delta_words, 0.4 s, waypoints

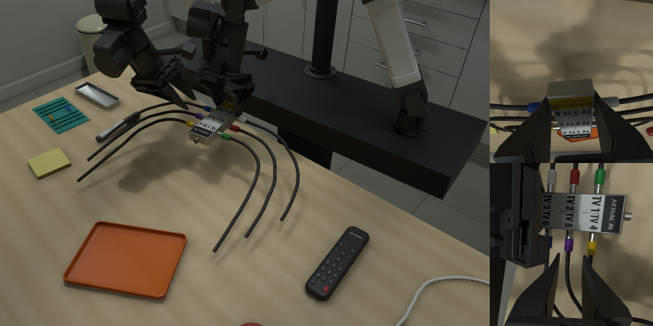R -134 515 804, 39 92 7, -50 27 -82, 27. L -45 555 832, -21 92 -33, 85 0 -52, 50. Camera 656, -1 66 76, 100 2 0

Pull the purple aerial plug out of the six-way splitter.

R right 16 down 36 away 9 tipaway 2 tipright 1 L right 0 close 10
